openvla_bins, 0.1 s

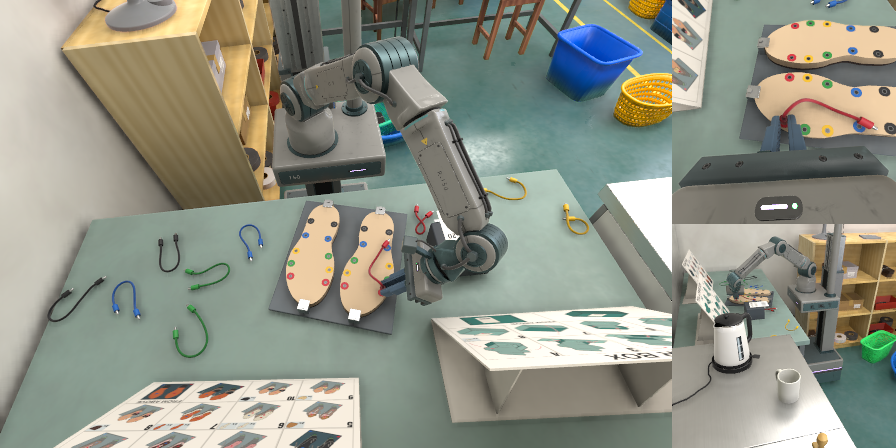R 109 136 697, -59 43 68, 5 -82 57, 10. Camera 1516, -8 -57 -82

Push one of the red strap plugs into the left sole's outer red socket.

128 129 130 128 128 128 0
